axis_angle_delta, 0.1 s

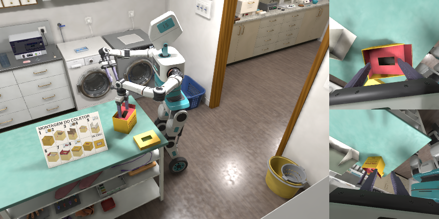R 497 -58 260, -16 66 -73, -88 -42 -20, 50. L 489 256 154, 1 1 -100, -62 -78 -1, 100. Base. Camera 687 1789 1348, -26 -75 -61, -95 32 1

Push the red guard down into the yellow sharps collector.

right position: 0.0 0.0 0.0
left position: 0.3 0.4 0.4; rotation: -0.87 0.49 0.00 0.5; gripper: 6.8
base: 0.0 0.0 0.0
